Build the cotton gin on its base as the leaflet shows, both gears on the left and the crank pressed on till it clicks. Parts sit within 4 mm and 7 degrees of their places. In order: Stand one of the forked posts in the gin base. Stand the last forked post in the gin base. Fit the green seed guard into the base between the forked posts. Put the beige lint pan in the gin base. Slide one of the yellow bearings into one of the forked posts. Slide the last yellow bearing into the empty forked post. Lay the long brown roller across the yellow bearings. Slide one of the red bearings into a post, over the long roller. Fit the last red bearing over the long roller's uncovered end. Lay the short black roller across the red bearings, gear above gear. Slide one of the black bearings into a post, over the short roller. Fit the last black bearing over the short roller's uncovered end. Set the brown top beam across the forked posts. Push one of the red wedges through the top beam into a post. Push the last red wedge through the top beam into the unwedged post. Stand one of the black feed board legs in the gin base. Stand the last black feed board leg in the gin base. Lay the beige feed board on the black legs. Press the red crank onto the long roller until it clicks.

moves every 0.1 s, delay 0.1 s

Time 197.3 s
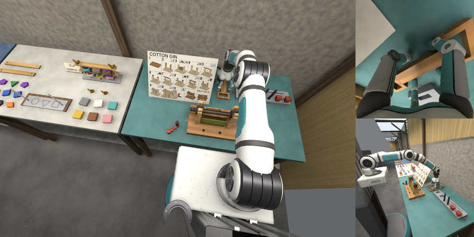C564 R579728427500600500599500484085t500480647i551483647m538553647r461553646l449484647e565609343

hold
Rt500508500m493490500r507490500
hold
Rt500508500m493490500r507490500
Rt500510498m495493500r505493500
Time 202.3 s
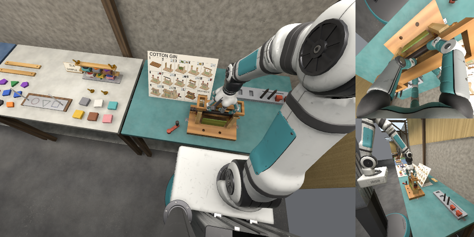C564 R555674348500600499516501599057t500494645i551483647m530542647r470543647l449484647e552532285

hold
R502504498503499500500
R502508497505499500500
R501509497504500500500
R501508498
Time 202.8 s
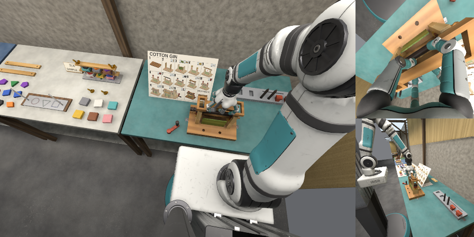C564 R555676348500600503515497599057t500494645i551483647m530542647r470543647l449484647e553532285

R501510499
R501512499
R501511499
R501508498
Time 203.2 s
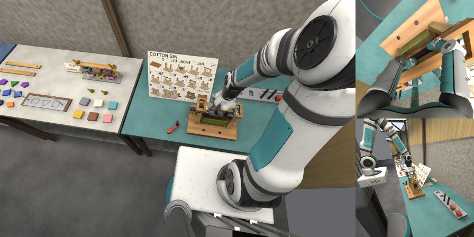C564 R555681348500600504516496599057t500494645i551483647m530543647r470543647l449484647e553533289

R501503498
hold
hold
Rt500493500m507510500r493510500
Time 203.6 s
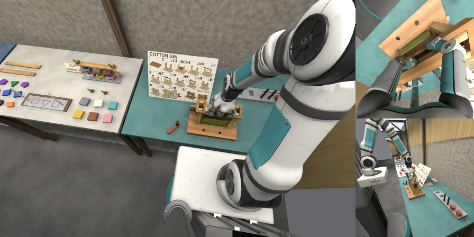C564 R555683348500600504516496599057t500494644i551483647m530543647r470543647l449484647e553534291

hold
Rt500493500m508510500r492510500
R501500499t500492500m508510499r492510499
Rt500492502m504505500r496505500
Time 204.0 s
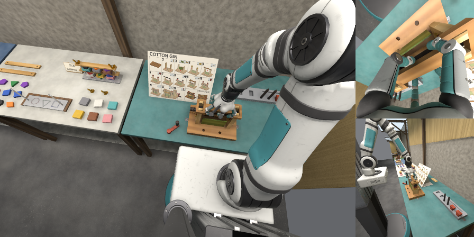C564 R555683347500600504516496599077t500487644i551483647m537552647r463552647l449484647e553534291

Rt500494502m502502500r498502500
Rm500499500r500499500
hold
hold
R501490499
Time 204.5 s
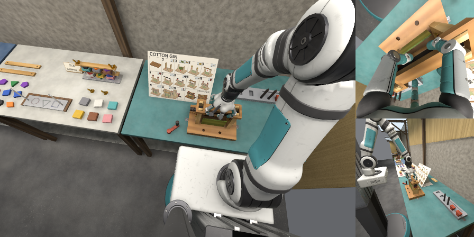C564 R555683347500600504516496599087t500481646i551483647m540555647r460555647l449484647e553534291

R501482499l501500499
R501482499
R500486499l499500500
R500491499l499500501
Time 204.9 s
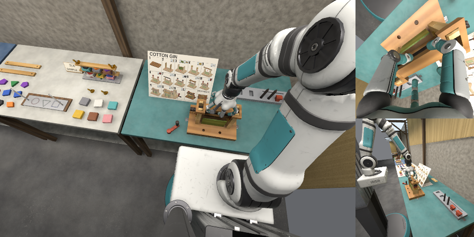C564 R555677348500600504516496599087t500481646i551483647m540555647r460555647l450484646e553532286

hold
Rt500499501
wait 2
Rt500490503i508497501m502502500r498502500l491497501
Rt500471506i525492501m506508501r494508501l477492501
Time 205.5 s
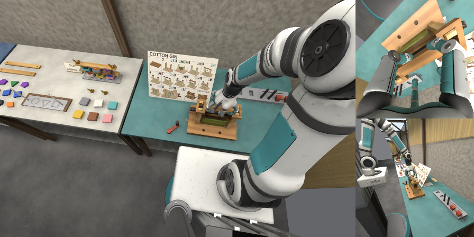C564 R555676348500600504516496599088t500479647i551483647m540555647r460555647l449484647e552531284

Rt500450505i542486496m511514501r489514501l454485492
Rt500445498i546485487m511515500r489515500l451484485
Rt500463496i534489485m507510499r493510499
Rt500477494i523493485
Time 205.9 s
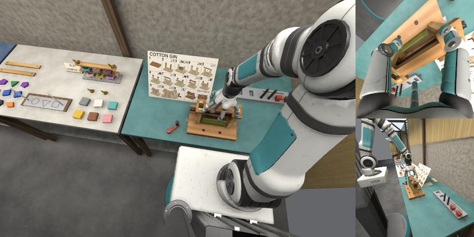C564 R555676348500600504516496599131t500442654i582473647m548566648r452566648l418473646e552531284

Rt500489496i513496490l490497492
Rt500493497
R501498499t500501499m500499500r500499500
R501494499t500506500m497496500r502496500
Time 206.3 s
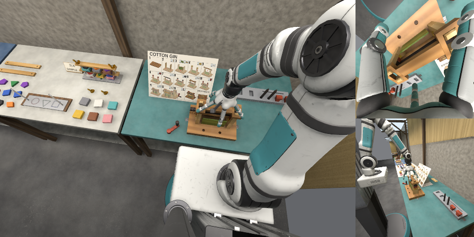C564 R555676348500600504516496599158t500409647i612464630m552572647r448572647l389464631e552531284

R501490499t500510500m495494499r505494499
R501490499t500511500m494492499r506492499
R501491499t500510499m494492499r506492499
Rt500507500m494492500r506492500
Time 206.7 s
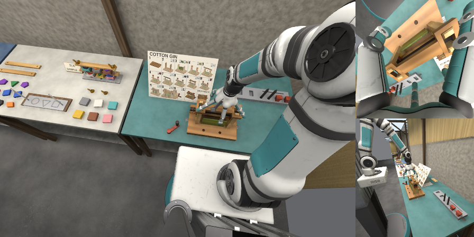C564 R555673348500600504516496599146t500419647i613463629m547566647r452566647l387463629e552531281

R501498499t500505500m494491500r506491500
Rt500505500m494491500r507491500
Rt500506500m493491500r507491500
Rt500507500m493491500r507491500
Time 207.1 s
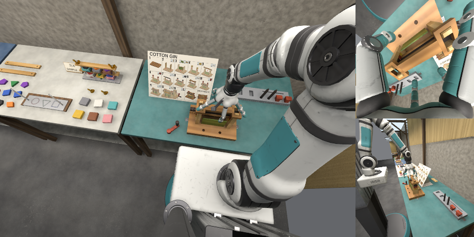C564 R555671348500600504516496599123t500428647i613463629m540555647r460555647l387463629e552530280

Rt500508500m493490500r507490500
Rt500508500m493490500r507490500 B500498500
Rt500508500m493490500r507490500 B498491500
Rt500508500m493490500r507490500 B496480500
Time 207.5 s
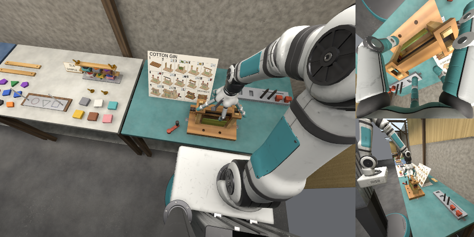C564 R555671348500600504516496599099t500437647i613463629m532544647r468544647l387463629e553530280

Rt500508500m493490500r507490500 B494469500
Rt500509500m493490500r507490500 B492460500
Rt500510500m493490500r507490500 B490453500
Rt500511500m497496500r503496500 B489447500
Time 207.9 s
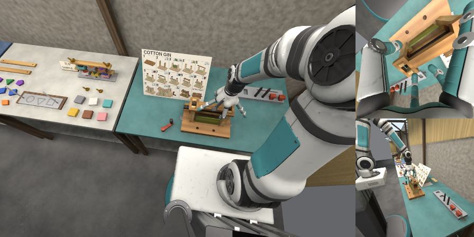C564 R556671347500600504516496599074t500447647i613463629m524533647r476533647l387463629e553530280

Rt500511500m497496500r503496500 B489443501
Rt500511500 B489442501
Rt500508500m499499500r500499500 B489442500
Rt500505498i499500501m496495498r504495498l501500501 B489445500
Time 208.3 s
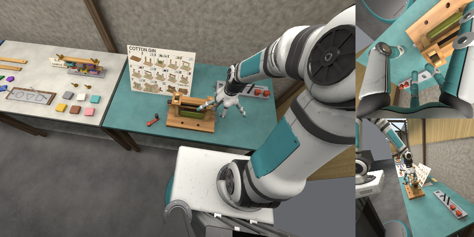C564 R555672348500600504516496599055t500460647i613463629m520527647r480527647l387463629e552530280

Rt500501500i500499500m499499500r501499500l500500499 B489449500
Rt500503500i500500499 B491455500
Rt500506499i499501501m498496499r502497499l501500500 B493463500
Rt500500501i500501500m501501500r499501500l498499498 B494473500
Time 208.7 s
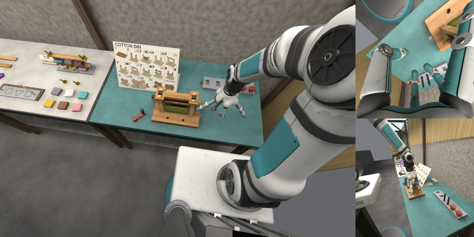C564 R555672348500600504516496599048t500465646i613463629m518525646r482525646l389464631e552530281

Rt500499500m501501500r499500500 B496483500
Rt500499501r498502501l498499498
Ri502499498l496499496
hold
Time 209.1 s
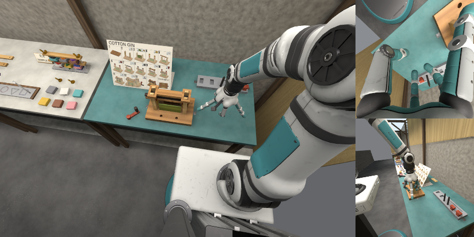C564 R554672348499600504516496599048t500467646i610465632m518525646r482525646l390464632e551530281

hold
Ri504499496
Rl497499497
hold
